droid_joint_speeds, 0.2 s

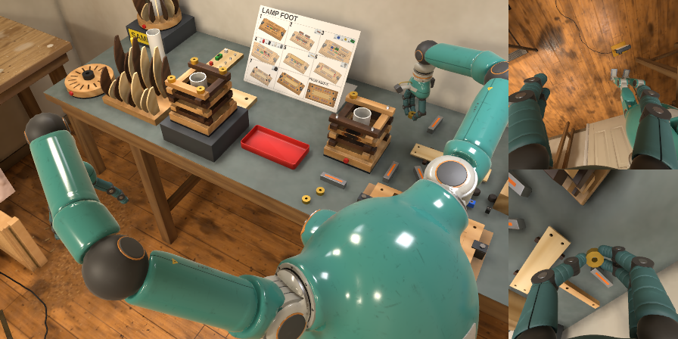R joints 108 95 -119 75 115 -71 13, 428 -590 106, -1 -1 -100, 94 -34 0, 16, tips 0 -17 144, 12 15 146, -12 17 146. L joints -6 137 19 77 135 -95 93, 401 457 358, 0 -1 -100, 0 -100 1, 126, tips 0 75 145, 12 -74 147, -12 -74 147. Torso joints 472. Base. Camera -316 449 1112, 60 -34 -73, -53 -84 -5

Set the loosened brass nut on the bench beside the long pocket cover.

[-0.16, -0.12, -0.16, -0.03, 0.15, 0.29, 1.86, 0.99, 0.000, 0.000, 0.000, 0.000, 0.000, 0.000, 0.000, 0.000, 0.000, 0.03, -0.01, 0.00, 0.00, -0.01, -0.01, 0.01, 0.00, 0.000, 0.000, 0.000, 0.000, 0.000, 0.000, 0.000, 0.000, 0.000, -0.004, 0.000, 0.000, 0.00]
